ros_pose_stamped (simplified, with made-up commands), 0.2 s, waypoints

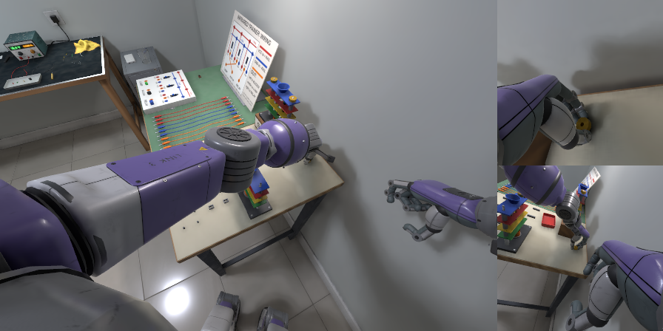R 327 -247 202, -7 16 -98, 91 42 0, 30, tips 16 16 107, 16 78 108, 6 44 74, -10 40 66. L 590 -81 15, 0 0 -100, -96 29 0, 17, tips 15 -29 124, 23 -62 125, 6 -61 126, -10 -40 62. Base. Camera 93 20 605, 56 16 -82, 27 -96 0
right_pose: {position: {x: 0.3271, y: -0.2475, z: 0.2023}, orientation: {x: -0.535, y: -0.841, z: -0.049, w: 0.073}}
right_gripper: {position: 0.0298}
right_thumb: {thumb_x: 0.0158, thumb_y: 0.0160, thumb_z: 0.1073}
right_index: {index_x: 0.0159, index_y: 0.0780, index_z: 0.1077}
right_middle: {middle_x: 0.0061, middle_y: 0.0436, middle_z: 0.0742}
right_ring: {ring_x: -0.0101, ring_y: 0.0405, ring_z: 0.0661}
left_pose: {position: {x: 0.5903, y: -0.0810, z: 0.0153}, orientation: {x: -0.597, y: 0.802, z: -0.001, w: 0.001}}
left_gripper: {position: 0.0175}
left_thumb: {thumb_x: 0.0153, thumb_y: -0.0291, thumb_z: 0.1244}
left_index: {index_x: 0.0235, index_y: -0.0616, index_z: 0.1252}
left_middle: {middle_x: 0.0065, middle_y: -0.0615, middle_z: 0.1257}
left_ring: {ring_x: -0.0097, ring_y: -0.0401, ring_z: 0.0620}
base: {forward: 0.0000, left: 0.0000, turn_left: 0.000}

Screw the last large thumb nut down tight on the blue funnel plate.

right_pose: {position: {x: 0.3272, y: -0.2475, z: 0.2023}, orientation: {x: -0.535, y: -0.841, z: -0.048, w: 0.073}}
right_gripper: {position: 0.0302}
right_thumb: {thumb_x: 0.0152, thumb_y: 0.0158, thumb_z: 0.1069}
right_index: {index_x: 0.0157, index_y: 0.0781, index_z: 0.1077}
right_middle: {middle_x: 0.0061, middle_y: 0.0437, middle_z: 0.0742}
right_ring: {ring_x: -0.0101, ring_y: 0.0405, ring_z: 0.0662}
left_pose: {position: {x: 0.5903, y: -0.0811, z: 0.0151}, orientation: {x: -0.597, y: 0.802, z: -0.001, w: 0.001}}
left_gripper: {position: 0.0023}
left_thumb: {thumb_x: 0.0160, thumb_y: -0.0394, thumb_z: 0.1220}
left_index: {index_x: 0.0228, index_y: -0.0573, index_z: 0.1240}
left_middle: {middle_x: 0.0057, middle_y: -0.0546, middle_z: 0.1226}
left_ring: {ring_x: -0.0097, ring_y: -0.0401, ring_z: 0.0590}
